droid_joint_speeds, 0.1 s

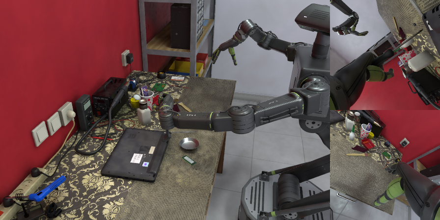R joints 79 56 -50 125 68 -101 58, 439 -226 219, 0 0 -100, 100 0 0, 96, tips 15 -12 123, 21 106 124, 4 106 125, -13 107 122, -28 104 102. L joints 82 38 -96 45 5 59 -10, 705 194 168, 87 -50 -7, 50 87 3, 0, tips 34 -44 120, 21 -42 65, 4 -40 65, -10 -38 61, -23 -37 56. Torso joints 291. Camera 285 1382 880, 26 -82 -52, -96 -29 -2

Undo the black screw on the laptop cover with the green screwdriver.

[0.00, 0.00, 0.00, 0.00, 0.00, 0.00, 0.00, 0.00, 0.000, 0.000, 0.000, 0.000, 0.000, 0.000, 0.000, 0.000, 0.000, 0.000, 0.000, 0.000, 0.000, 0.000, 0.000, 0.00, 0.00, 0.00, 0.00, 0.00, 0.00, 0.00, 1.00, 0.000, 0.000, 0.000, -0.002, -0.002, -0.015, 0.014, -0.007, -0.023, -0.001, 0.008, -0.019, 0.000, -0.001, -0.019, 0.000]
